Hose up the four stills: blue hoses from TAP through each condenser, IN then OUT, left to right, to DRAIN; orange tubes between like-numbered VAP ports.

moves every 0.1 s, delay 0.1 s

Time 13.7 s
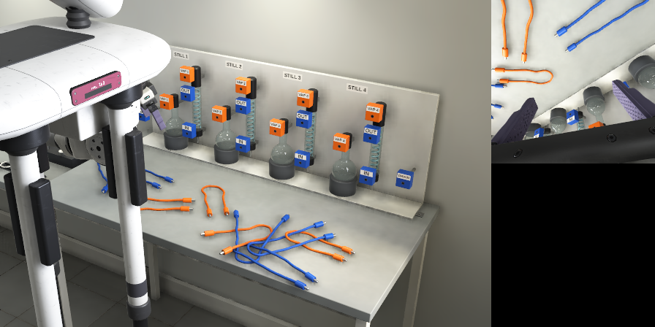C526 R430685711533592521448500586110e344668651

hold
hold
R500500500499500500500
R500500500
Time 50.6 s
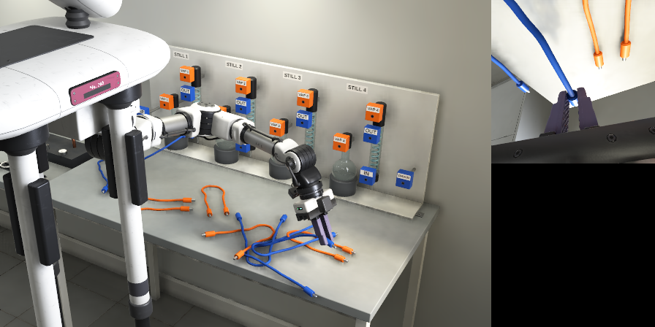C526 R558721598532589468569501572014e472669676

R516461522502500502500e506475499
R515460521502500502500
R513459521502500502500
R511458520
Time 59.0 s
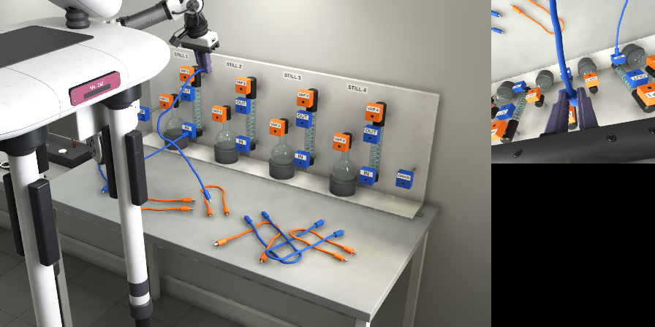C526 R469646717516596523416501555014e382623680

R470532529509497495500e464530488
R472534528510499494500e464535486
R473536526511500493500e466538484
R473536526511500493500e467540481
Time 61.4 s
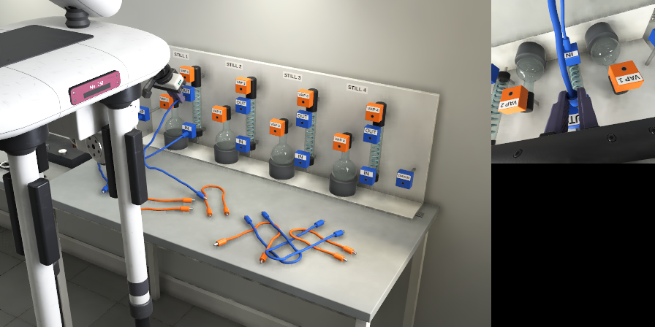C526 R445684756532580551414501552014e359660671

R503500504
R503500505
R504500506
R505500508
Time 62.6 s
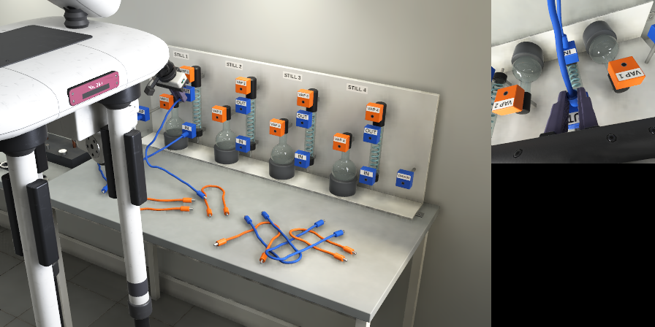C526 R447684759527582550414497551014e363658674

R508501513498500488500e501512500
R507501512501500492500
R507501512505500500500
R507501512506500502500
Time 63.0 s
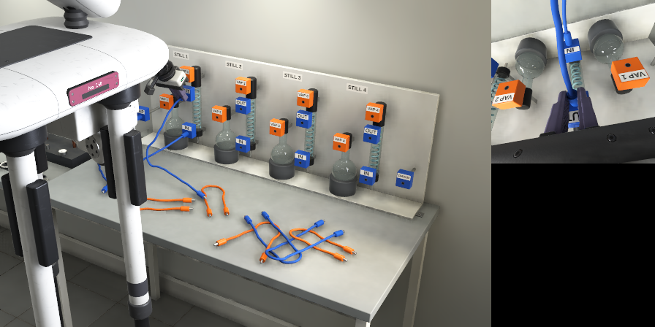C526 R447684760532582547414504551014e363659675

hold
hold
R503501505
R500501500
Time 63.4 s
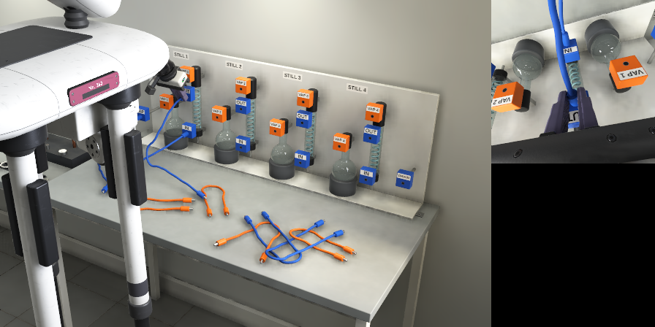C526 R447684760530582549414501551014e364658675

R499501499
hold
R500500499
hold
R500500499500500500518
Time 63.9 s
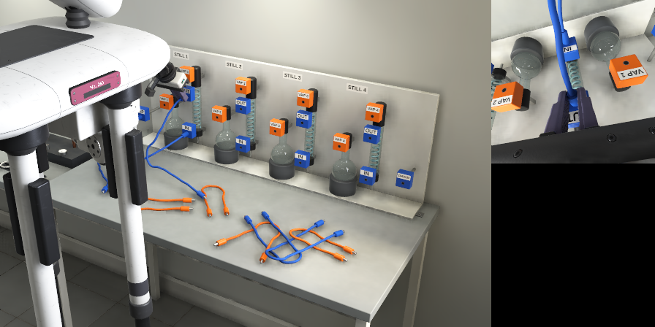C526 R447684760531580551414501551014e362660674

hold
hold
hold
hold
hold
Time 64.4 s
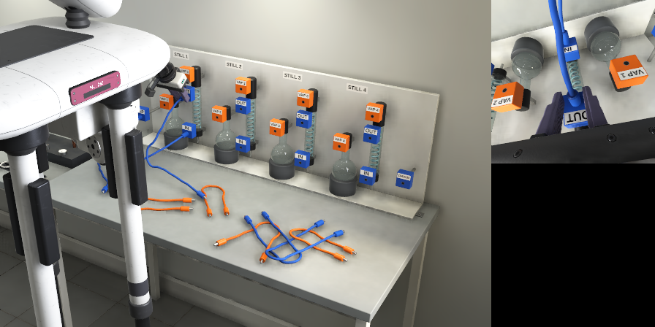C526 R447684759531580551414501551032e362660674

R499499499
R495491492
R490483484500501500500e489491491
R486481476499505501500e484490486
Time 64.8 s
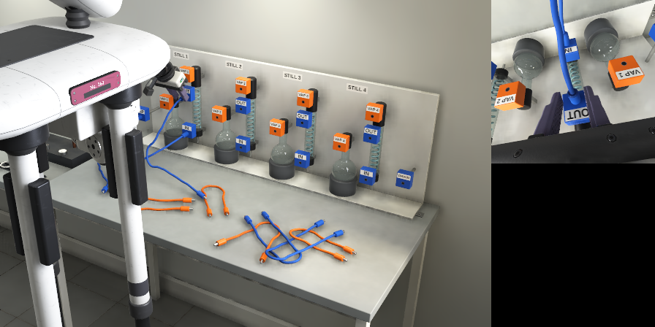C526 R446681757531580551414501551032e361659673

R483485470497510502500e482494483
R485494469496515503500e484500484
R490503470495518503500e488505487
R498510471495519504500e493506492
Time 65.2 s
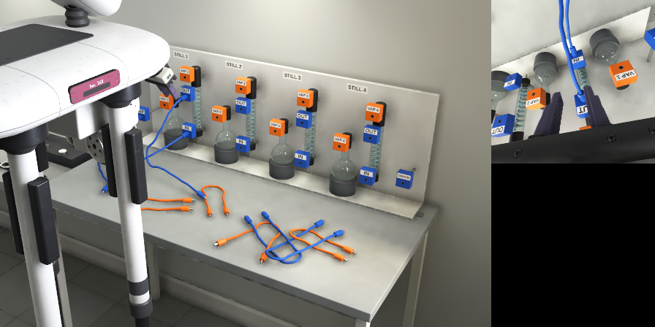C526 R440677744536583542424500565032e354657666

R504513472496519504500e497506496
R509516473496518505500e499506499
R512518473496518505500e502505502
R515520473496519505500
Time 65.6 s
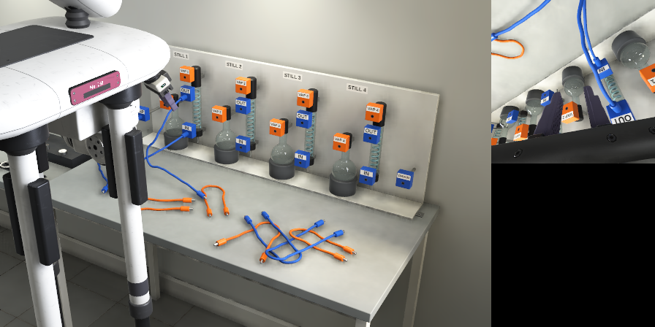C526 R442683732540588526445500583032e352659663

R515520473497519505500
R515519473498518505500
R515519473498518506500
R514519474498519506500
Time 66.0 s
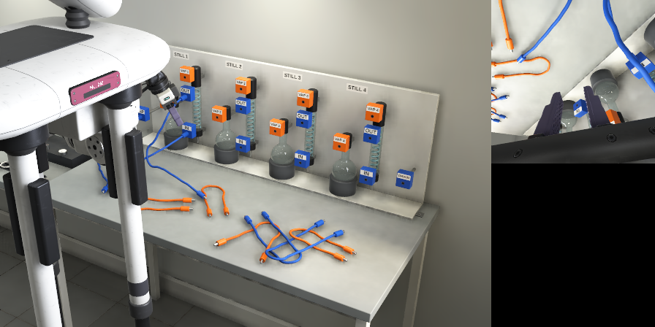C526 R449691721538592512470500595032e354663665

R514520474498519506500e508502508
R515520473499518506500e509499509
R515519473500518506500
R514519474500518506500
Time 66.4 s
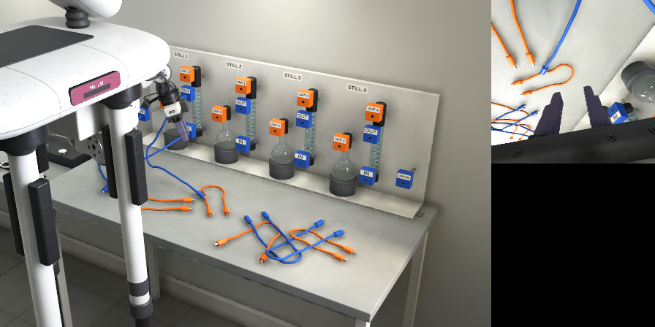C526 R455700709531595500498500600032e357663669

R514519474500518506500
R514520475501519505500
R513521477501519505500
R510523480501518506500e515501511
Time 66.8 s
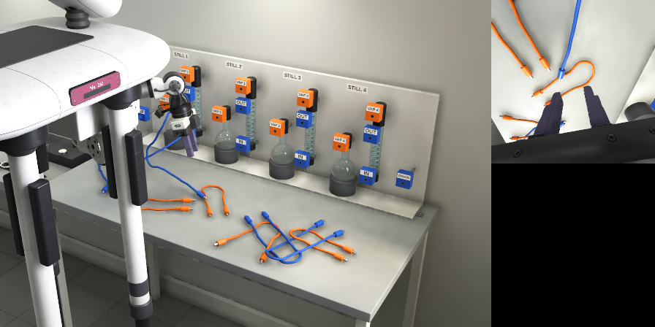C526 R461709698522597494526500597032e363665674

R508525483502518506500e514500510
R506528488503518505500e512504508
R504530492503518505500e511507507
R502527496502516504500e510504506
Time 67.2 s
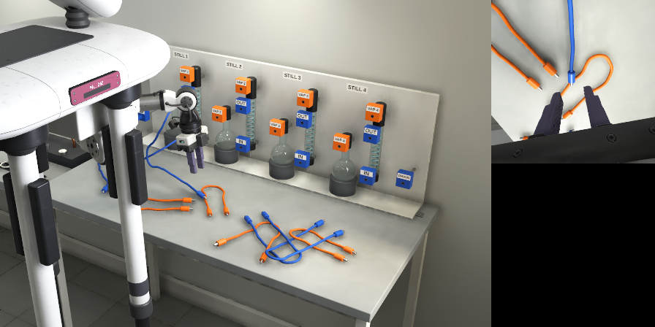C526 R465720691512599492551501586032e369666678

R501522499502512503500e507504504
R500513500502507502500
hold
hold
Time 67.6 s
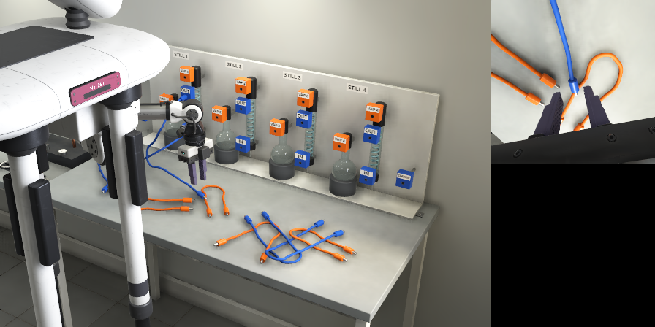C526 R465728691506600494564501577032e373668680

hold
R501503500497500496500
R501507500494500492500
R501511499491500490500
R502514499490501489500
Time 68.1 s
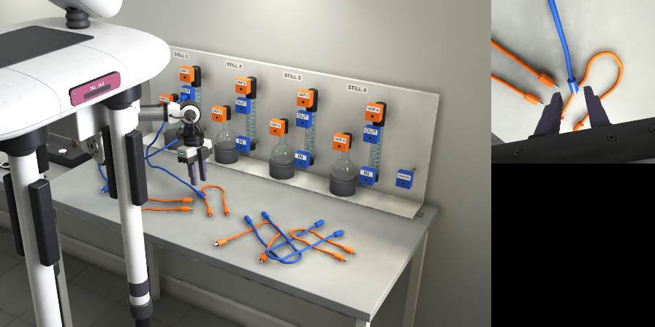C526 R465730691512599489564500577032e370671678

R502517499491501489500
R501518499493501491500
R500515499496500495500
R500511500498500498500
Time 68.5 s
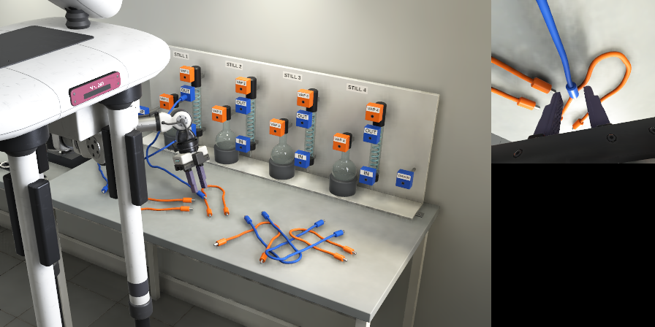C526 R466737690527593477565500576032e366682672

R500506499
R500502500
hold
R500500500500500500468
R500500500
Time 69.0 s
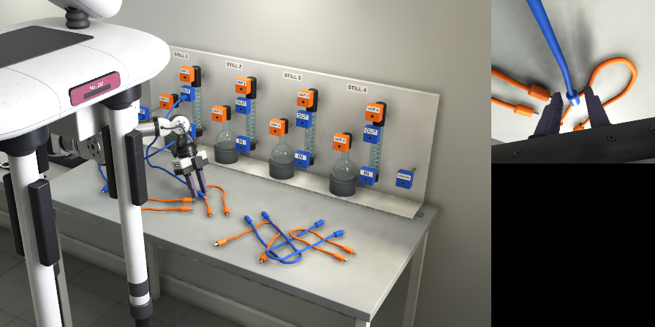C526 R466740690529593475565501576032e366684670

hold
hold
hold
hold
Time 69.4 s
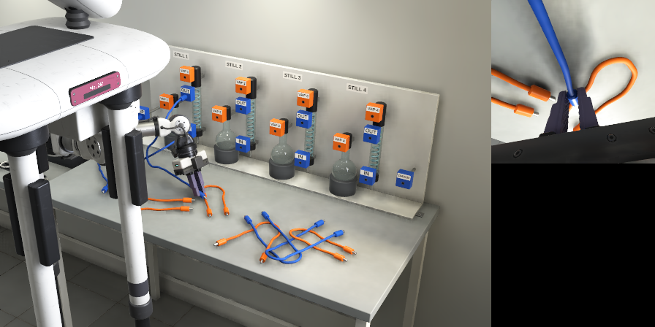C526 R466740690529593475565501576014e366684670

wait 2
R501489501500498500500e498492502
R502479502500495499500
R505478505499489499500
R507482507499484498500
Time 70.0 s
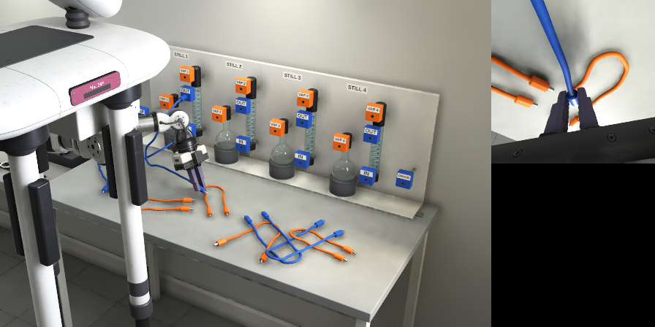C526 R467734691531592477560500580014e365682671

R508486508499482498500
R508490509499482498500
R509493509499482498500
R509494508499482497500e497501497
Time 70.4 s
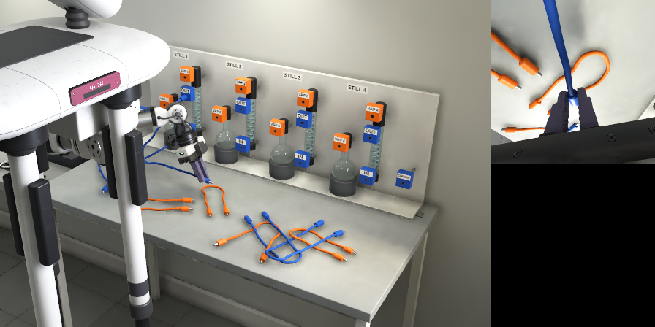C526 R470728695538591484537501593014e365682670

R509495508500481497500
R508495508500481498500
R508495508500482498500
R508495509500482497500
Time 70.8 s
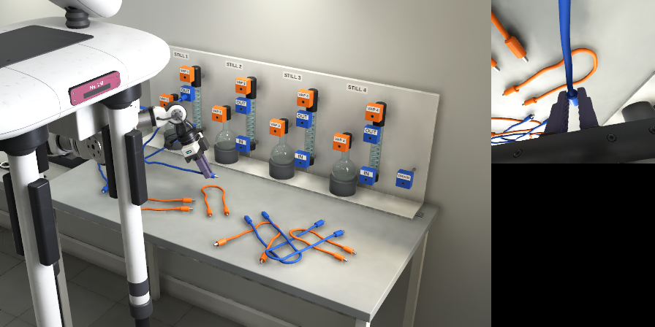C526 R474726698544589495510500600014e364683669

R508496509500482497500
R508495508500482497500
R509495508500482498500e504501503
R508495508501481498500e505501503
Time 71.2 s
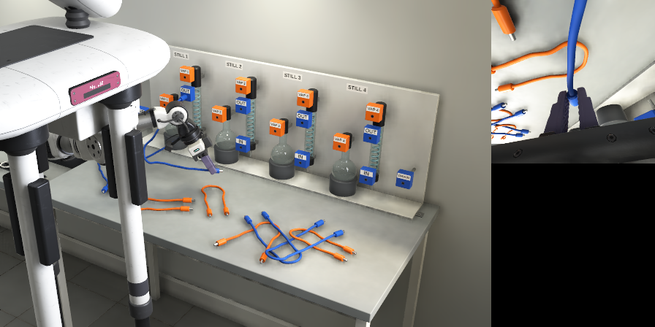C526 R477724702548587508483501598014e365686668

R508495508501481498500e506503503
R508495509501482497500
R508495509501482498500
R509495509501482498500
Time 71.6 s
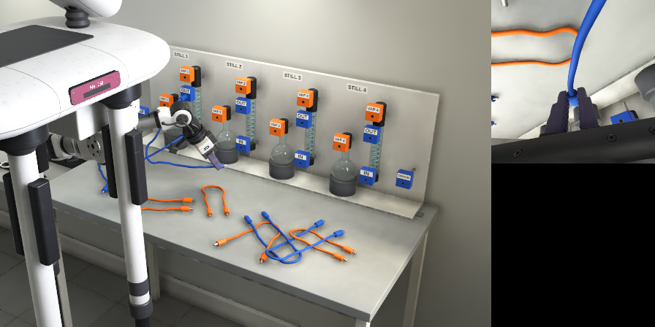C526 R480722706547586522456501590014e367687670

R510495510502482498500
R509496511502481498500
R510496512502481498500e518503510
R512496514502482498500e521501512
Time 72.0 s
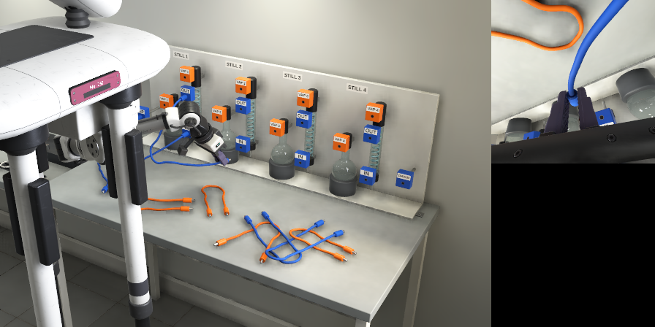C526 R485720710541584536433501575014e373690673

R514496519502482498500e525501514
R516497522502482499500
R515499523501487499500
R513501521501493499500
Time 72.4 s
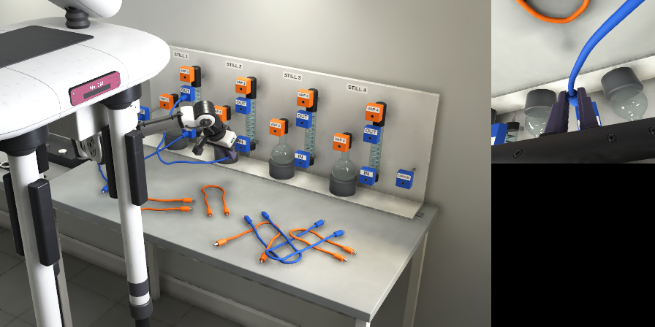C526 R491719719532582547416501555014e384690679

R508501513501497500500
hold
hold
hold
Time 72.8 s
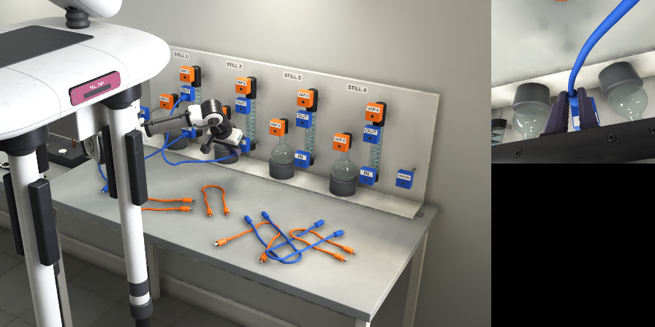C526 R494719723530582549414500551014e389690681

hold
R499500505
R499500509
R500500510
R502500508
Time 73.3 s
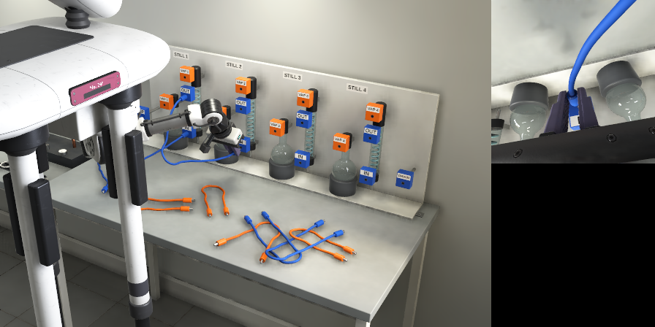C526 R493719725530582549414500551014e389690681

R502500506
R502500504
R502500504
R503500505e503496503
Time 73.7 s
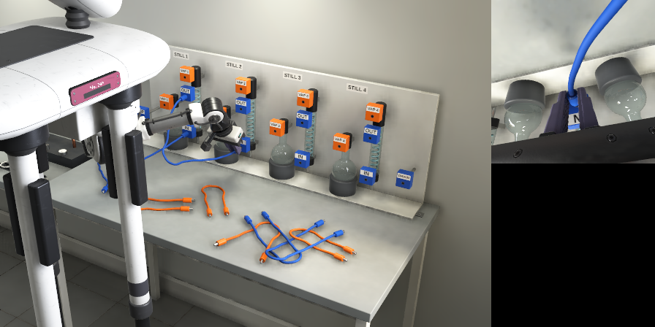C526 R494719728530582549414500551014e390690682

R504501506e504495503
R505501507
R504501506
hold
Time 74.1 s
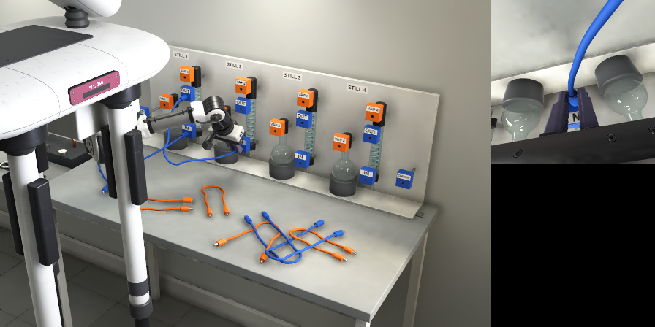C526 R495719730529582549414500551014e391688683

R503501505
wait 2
R504501507
R505501509
R507501512503500502500
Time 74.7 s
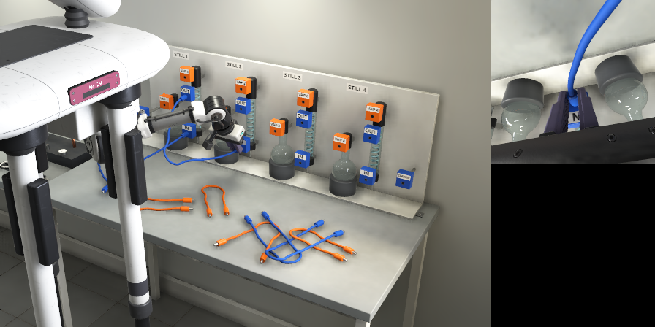C526 R495719730529583548414500551014e392688683

R508501515505500504500
R508502514501500497500
R507501512497500489500
R507501512499500492500
